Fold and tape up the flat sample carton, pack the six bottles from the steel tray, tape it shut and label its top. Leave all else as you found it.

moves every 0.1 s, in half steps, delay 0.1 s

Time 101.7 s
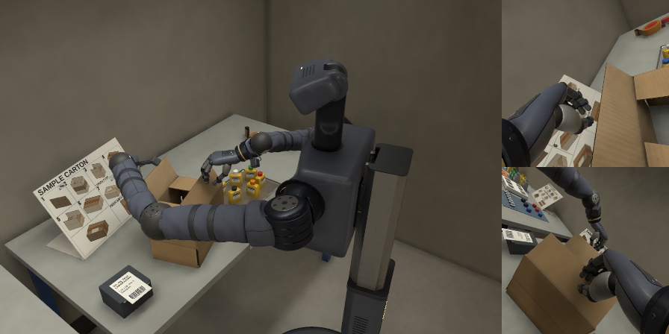C533 R460708547459591497409459494010t515534624i521560625m504560625r488560621l473562609e552701608 L392710556494596527520527406010t515466625i521440625m504440625r487440621l472438609e439673452

R481508505 L516490496
R463516509e484502496 L532480490
R461522508 L540476488
R465526509 L544480485
R471532507 L548488486
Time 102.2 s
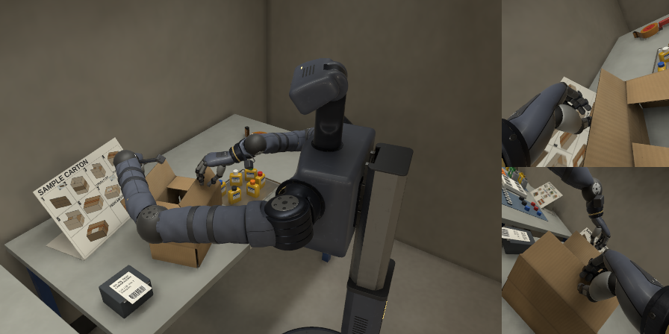C533 R454710548459591497409459493010t515534624i521560625m504560625r488559621l473562609e550702607 L397707554494596527520528406010t515466625i521440625m504440625r487440621l472438609e437671447

R475534508 L548494488
R481534507 L550500487
R485534506 L550506487
R491536504 L548514486t503502500
R495536503 L544518487e499498473
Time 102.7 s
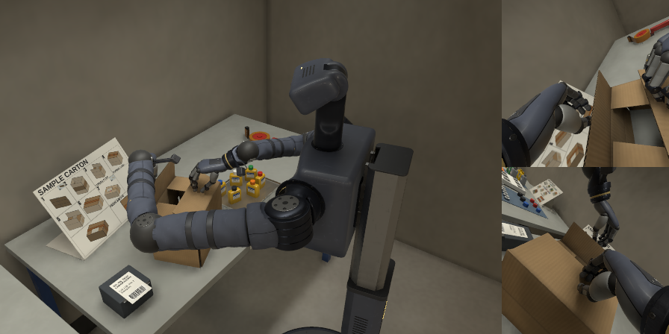C533 R448718550459591497409458493009t515535624i521560625m504559625r488560621l473562609e549705604 L410705550494596527520528406009t513464624i521440625m504440625r487440621l472438609e436670437

R494528501t500497501 L527514493e499498488
Rt500495502 Lt502504500
R496512501t500494502 Lt502505500
Rt500493502 Lt503505501
Lt503506501
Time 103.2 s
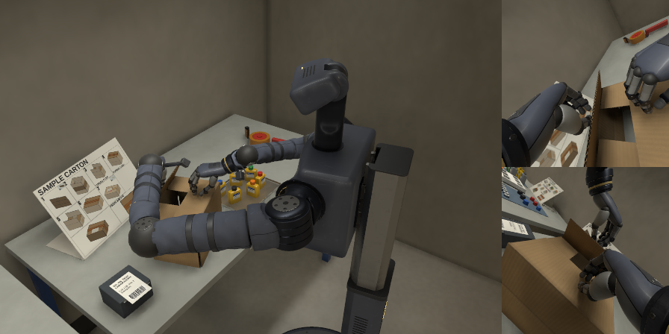C533 R447722550459591497409458493007t515537624i521560625m504560625r488560621l473562609e550706604 L416708549494596527520527406008t515463623i521440625m504440625r487440621l472438609e436670434

Rt500493502 Lt503506502
Rt499492502 L509514496
L521530495t502506502
Rt499492502 L527544493t502506502
Rt499492502 L525550494
